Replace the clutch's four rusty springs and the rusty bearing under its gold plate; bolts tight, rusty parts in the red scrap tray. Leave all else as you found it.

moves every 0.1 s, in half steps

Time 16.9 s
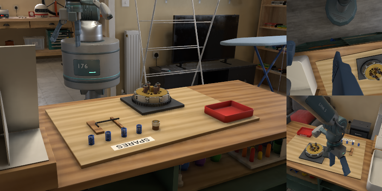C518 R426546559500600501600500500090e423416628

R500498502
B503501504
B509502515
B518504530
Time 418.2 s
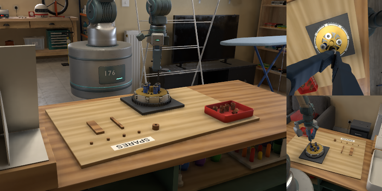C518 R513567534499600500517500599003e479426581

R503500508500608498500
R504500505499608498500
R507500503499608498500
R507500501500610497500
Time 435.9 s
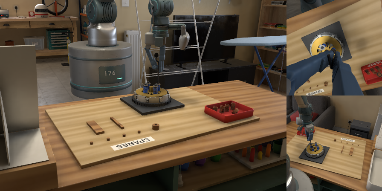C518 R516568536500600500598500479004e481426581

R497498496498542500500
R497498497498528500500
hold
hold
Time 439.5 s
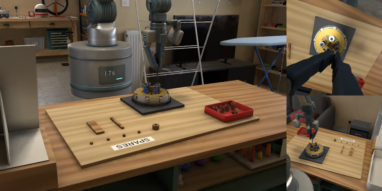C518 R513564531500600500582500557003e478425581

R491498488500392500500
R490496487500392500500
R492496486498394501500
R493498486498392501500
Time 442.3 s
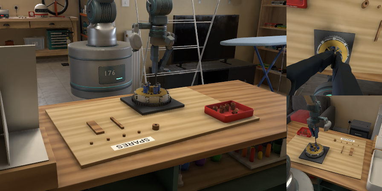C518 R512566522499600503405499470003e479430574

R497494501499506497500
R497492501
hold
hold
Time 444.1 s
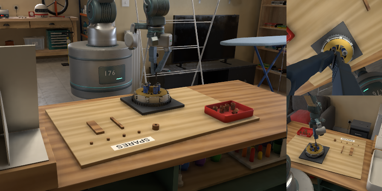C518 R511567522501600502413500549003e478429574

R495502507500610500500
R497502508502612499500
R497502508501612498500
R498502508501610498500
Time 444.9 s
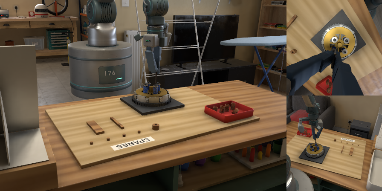C518 R511567525502600499556500583003e478428576

R505500504499610498500
R506500503500612497500
R504500500499612497500
R504500500499610497500
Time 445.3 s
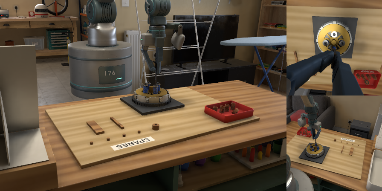C518 R512567525500600498599501514003e479428577

R504500499498608498500
R504500498498610498500
R503500497499610498500
R503500496499610498500
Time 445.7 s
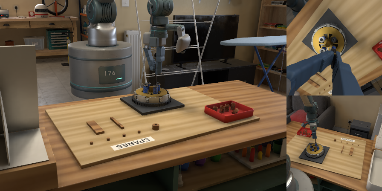C518 R513567525498600499578501437003e480429576

R502500496499610498500
R499500494498610499500
R498498495498612499500
R497498495498612499500
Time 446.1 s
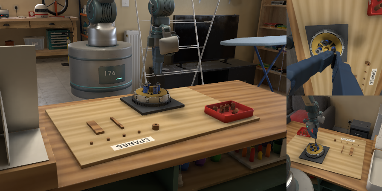C518 R513567523497600501506501400003e480430575

R496498496498610500500
R495498497498604500500
R495498498498586501500
R495498499500562500500
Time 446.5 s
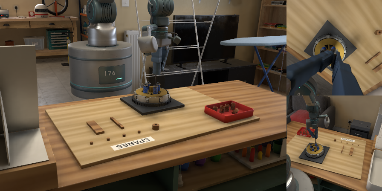C518 R513567522498600502436500423003e480430574

R497492500500526500500
R499486501499490501500
R500484503499446501500
R500492506500412500500
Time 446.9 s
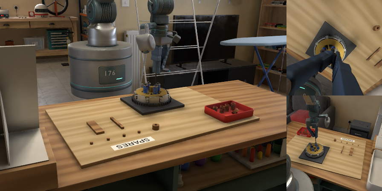C518 R513565522498600502440500420003e479429575

R502498506500396500500
R503498507500392500500
R502498508500390500500
R498498508500388500500
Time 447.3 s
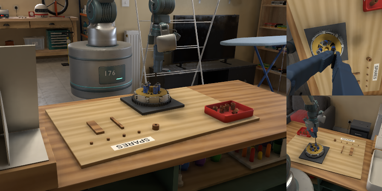C518 R513565523497600499517500401003e480429577

R497498508500388500500
R495498507500390500500
R497498505500390500500
R494496506500390500500
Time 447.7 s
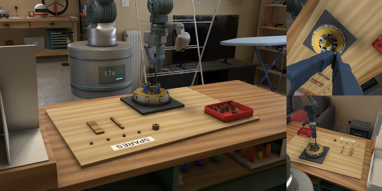C518 R513565525499600497585500447003e479428578

R493496504500388500500
R492498503501388502500
R494498503500388502500
R494498502500390500500
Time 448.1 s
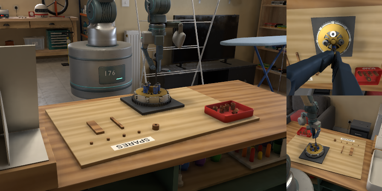C518 R512565525501600497596500529003e478427578

R492498500500390500500
R492498498500388500500
R494498498500388500500
R496498498498388501500
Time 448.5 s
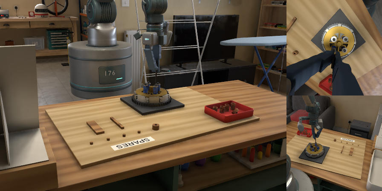C518 R511565524503600499543500590003e476427577

R496498497498388501500
R497498497500388502500
R498498494500390502500
R501498494500390500500
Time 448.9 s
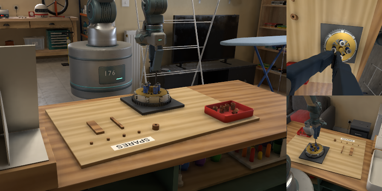C518 R510565523503600501461500592003e476428576

R502496496500390500500
R502496497500392500500
R501498499500410500500
R500498500500434500500
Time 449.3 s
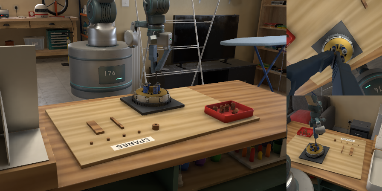C518 R511565522501600504408500539003e477429574

R500498500498464501500
hold
hold
R499496502500500498500
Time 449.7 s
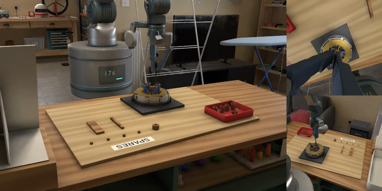C518 R511565522500600503403500523003e478429574

hold
hold
R500502502
R500504502
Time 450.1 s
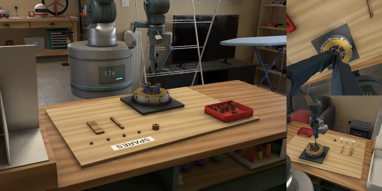C518 R511565522501600503403500523003e478429575

R498508500
R498508500
R499504502
hold
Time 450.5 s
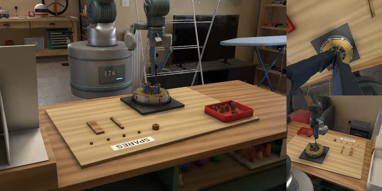C518 R511567522501600503403500523003e478430574

hold
R499502502500526500500
R497502503500558500500
R495500506500584500500
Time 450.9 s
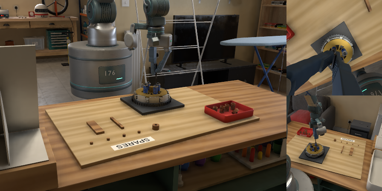C518 R511567522502600503410500543003e478430574

R494500507500600500500
R496500508502606499500
R497500509501608499500
R499500509501610498500
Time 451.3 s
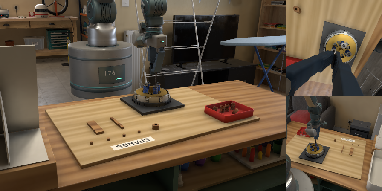C518 R510567523503600501465500594003e477429575

R499500508500608500500
R501500506500608498500
R502500506502608498500
R503500505501608498500
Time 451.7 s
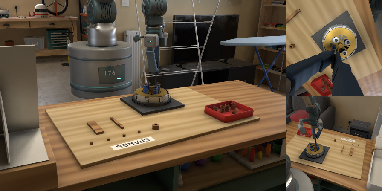C518 R510567524503600498545500590003e477428576

R505500506499608498500
R506500505499610498500
R506500502500610497500
R506500501499608497500
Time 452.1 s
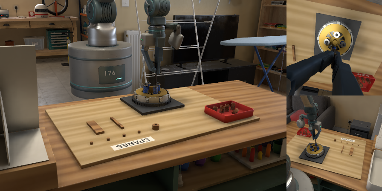C518 R512567525500600497596501528003e479428577

R506500500499608498500
R504500498498608498500
R504500498500608498500
R503500497499610498500
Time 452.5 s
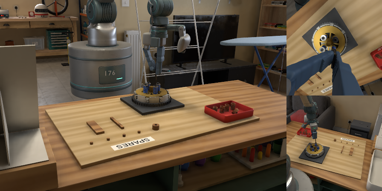C518 R513567525497600498586501450003e480429577

R502500496497610499500
R502500496497610500500
R499500494498610499500
R498498495499608497500
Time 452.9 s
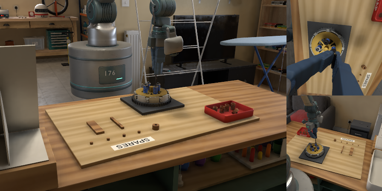C518 R513567524496600500521501402003e481430575

R497498495498608500500
R496500496498608500500
R495498497498604500500
R495498498498586501500
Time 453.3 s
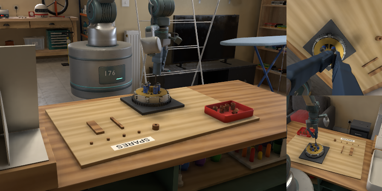C518 R513567522497600502444501417003e480431574

R494498499500560500500
R497492500500524500500
R499486501499490501500
R502486504499446502500
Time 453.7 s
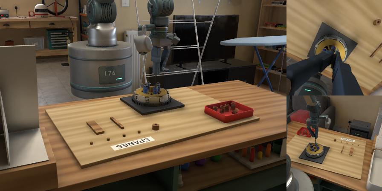C518 R513566522497600503428500431003e480430574

R502492507500412500500
R502496506500396500500
R501498506500392500500
R500498508500390500500
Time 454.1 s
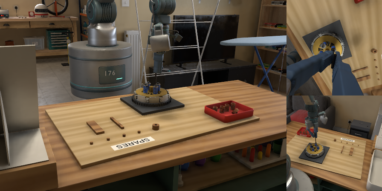C518 R513566523496600501493500400003e480429576

R501498508500390500500
R499498508500388500500
R495498507500388500500
R494496506500388500500
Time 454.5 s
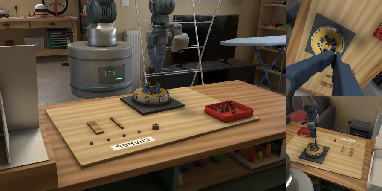C518 R513566525497600497570500428003e480428578

R493496504500390500500
R493498504500390500500
R493498503500390500500
R492498501500388502500
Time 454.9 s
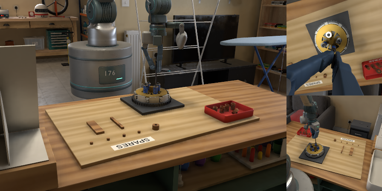C518 R512566525500600496600500504003e478427578

R492498502502388502500
R494498500502388501500
R494498499500388500500
R494498498500388500500
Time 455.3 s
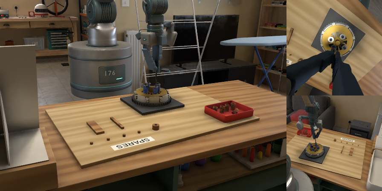C518 R511566525503600498563500577003e477427578

R495498497498388501500
R496498496498390501500
R497498497501390502500
R500496496500388502500
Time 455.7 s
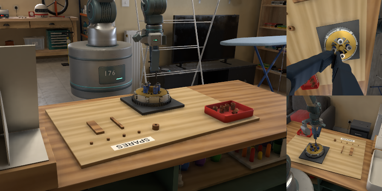C518 R510566524503600501485500599003e476428576

R501496494500388500500
R501498496500388500500
R502498497500392500500
R501498499499410501500
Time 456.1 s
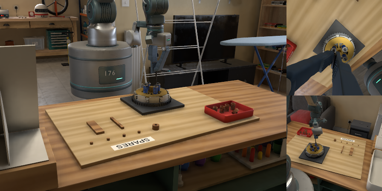C518 R511566522502600503416500555003e477429574

R500498500498436501500
R501498502500466500500
hold
R500496500499498498500
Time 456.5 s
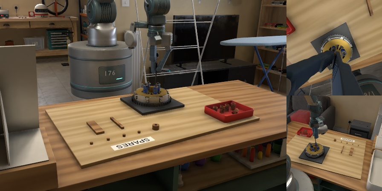C518 R511566522501600504404499527003e478429574

hold
hold
R498502501
R498504501
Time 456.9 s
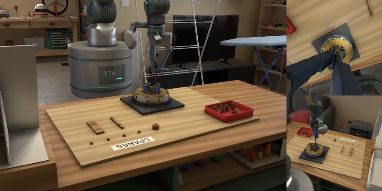C518 R511566522501600504404500526003e478429574

R498506501
R499508502
hold
hold
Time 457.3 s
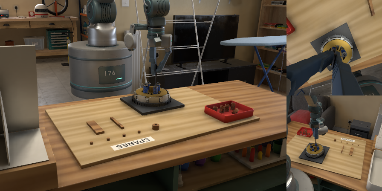C518 R511567522501600504404500526003e478430573

R499500502500528500500
R497500503500558500500
R495500504500582500500
R496500506500600500500
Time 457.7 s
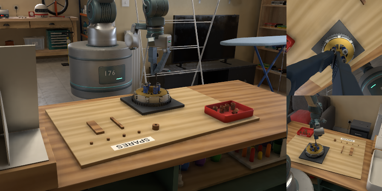C518 R511567522502600503420500560003e478430574

R498500507500608500500
R498500509500608500500
R499500506500608500500
R500500506501608498500
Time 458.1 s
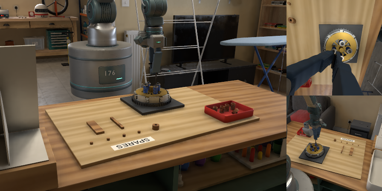C518 R510567524503600500488500599003e477429575

R501500506500608498500
R502500506498608498500
R504500505499608498500
R505500504499608498500
